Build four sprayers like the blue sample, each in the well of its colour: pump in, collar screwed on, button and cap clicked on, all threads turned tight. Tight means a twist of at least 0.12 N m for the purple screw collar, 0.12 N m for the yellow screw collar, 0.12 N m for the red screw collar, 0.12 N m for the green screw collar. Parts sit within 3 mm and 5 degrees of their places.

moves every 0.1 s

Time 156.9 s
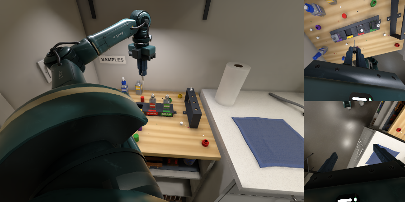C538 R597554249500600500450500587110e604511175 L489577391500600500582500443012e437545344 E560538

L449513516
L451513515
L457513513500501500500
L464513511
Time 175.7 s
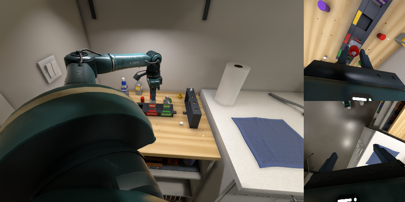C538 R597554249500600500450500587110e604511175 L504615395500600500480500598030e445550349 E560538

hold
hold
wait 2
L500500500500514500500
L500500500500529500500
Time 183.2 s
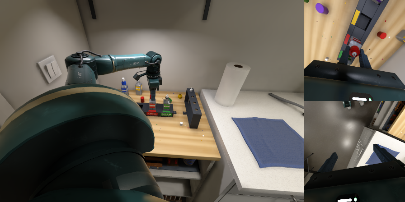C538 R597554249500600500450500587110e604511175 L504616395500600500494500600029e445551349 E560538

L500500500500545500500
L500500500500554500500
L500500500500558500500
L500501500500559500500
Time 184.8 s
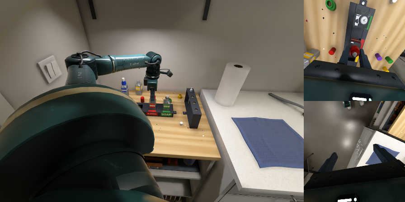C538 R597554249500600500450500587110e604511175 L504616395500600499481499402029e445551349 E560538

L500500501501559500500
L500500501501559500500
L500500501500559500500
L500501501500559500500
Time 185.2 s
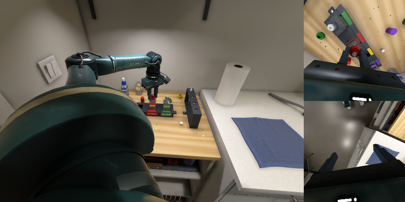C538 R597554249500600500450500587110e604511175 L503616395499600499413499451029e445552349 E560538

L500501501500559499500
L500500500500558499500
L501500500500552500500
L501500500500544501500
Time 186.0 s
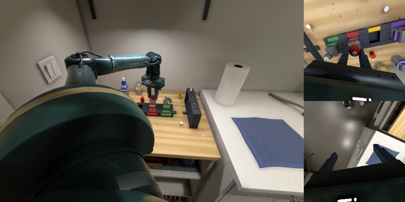C538 R597554249500600500450500587110e604511175 L504617395500600500414500551029e445551349 E560538

hold
L499500500500501501512
hold
hold
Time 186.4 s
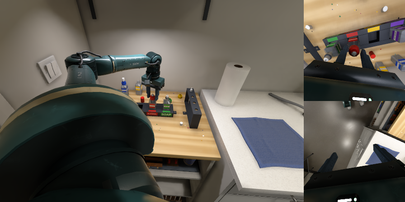C538 R597554249500600500450500587110e604511175 L503617395500600500415500552041e445551349 E560538

hold
L501499499
L501490499
L500478500
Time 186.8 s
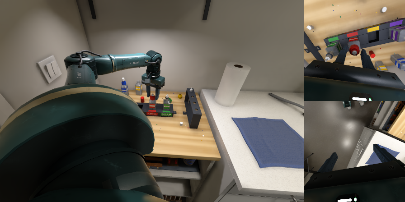C538 R597554249500600500450500587110e604511175 L504614395500600500415500552041e445551349 E560538

L499466500
L496460500499498500489
L487458502499491499500
L476461504500484500500
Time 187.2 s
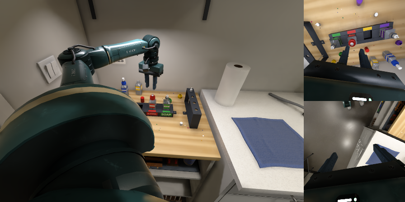C538 R597554249500600500450500587110e604511175 L501599395500600500412500547030e443547348 E560538

L464472506500477500500e480478489
L456486507500472500500
L452498508500469500500
L452506508500469500500
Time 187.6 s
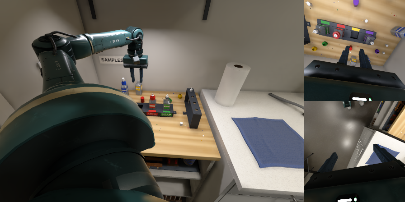C538 R597554249500600500450500587110e604511175 L481592399500600500400500504030e434537342 E560538

L452512508500469500500
L453516508500470500500
L454519508500471500500
L455521507500471501500
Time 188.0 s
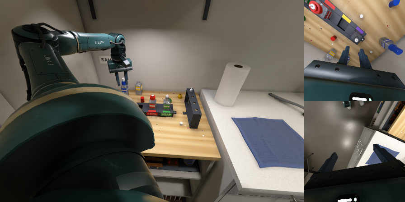C538 R597554249500600500450500587110e604511175 L461599402500600499408500461030e429530336 E560538

L456523507501472501500
L458525507501473500500
L459527507500474500500
L460528507500474500500
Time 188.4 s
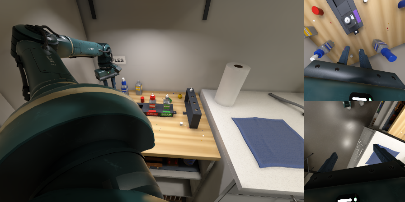C538 R597554249500600500450500587110e604511175 L443610405500600500431500427030e428530335 E560538

L461530507500475500500
L463531506500477500500
L470530505501481501500
L478527504501485501500
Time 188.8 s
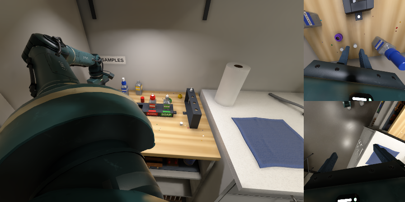C538 R597554249500600500450500587110e604511175 L429623407500600500458500409030e430536338 E560538

L487521502500491501500
L493514501500496500500
L497507501
hold
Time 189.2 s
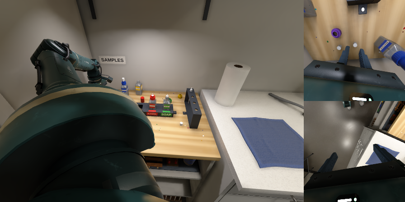C538 R597554249500600500450500587110e604511175 L426629408500600500463500407030e432540341 E560538

hold
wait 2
L500509498
L500518497
L500523498
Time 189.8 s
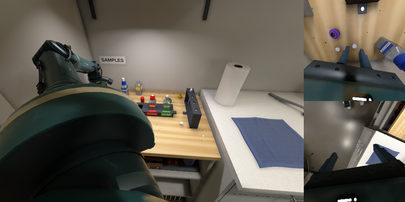C538 R597554249500600500450500587110e604511175 L426632407500600500463500407030e433541342 E560538

L500522500
L500516500
L500510500
L500505500
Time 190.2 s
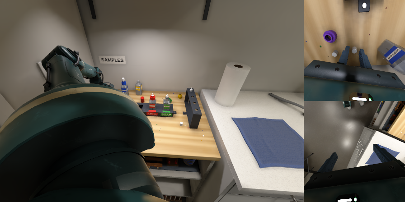C538 R597554249500600500450500587110e604511175 L426640407500600500463500407030e436545344 E560538

hold
hold
L500500500500500500470
hold
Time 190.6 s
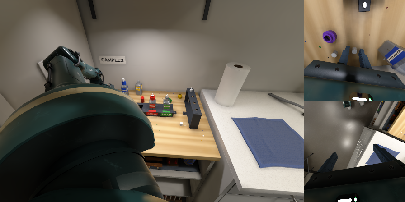C538 R597554249500600500450500587110e604511175 L426640407500600500463500407025e436546344 E560538

hold
hold
hold
hold
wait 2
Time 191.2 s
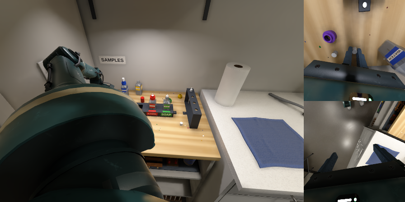C538 R597554249500600500450500587110e604511175 L426640407500600500463500407014e436546344 E560538

L500489500
L501478499500499500500
L506467498500496500500
L514462497500493500500
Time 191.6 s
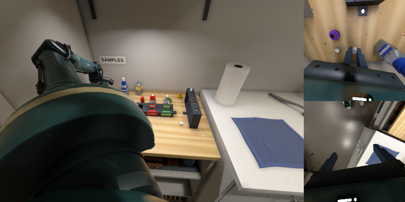C538 R597554249500600500450500587110e604511175 L428630407500600500467500406014e433540341 E560538

L523460496500489500500e487478487
L531462495500485500500
L537466495500482500500
L540470494500480500500
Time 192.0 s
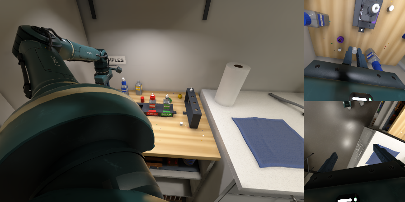C538 R597554249500600499450500587110e604511175 L441614405499600500489500401014e429531336 E560538

L543474494500478499500
L544477493499478499500
L545479493499477499500
L547482493500476500500e506500505
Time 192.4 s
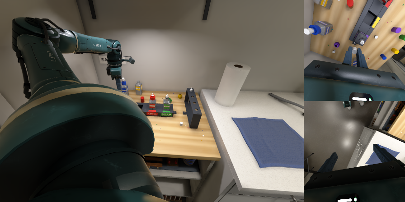C538 R597554249500600500450500587110e604511175 L460604402500600500522500402014e430527336 E560538

L548485493500476500500e507505507
L549487493500476500500e509508509
L549489493500476499500e511513512
L550492493500475499500e513520514
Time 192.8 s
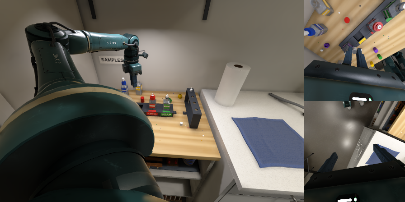C538 R597554249500600500450500587110e604511175 L481598399500600500554500416014e434530340 E560538

L550497492500475500500e516527516
L549502492500475500500e518538517
L541509494500479500500
L532514496500484500500
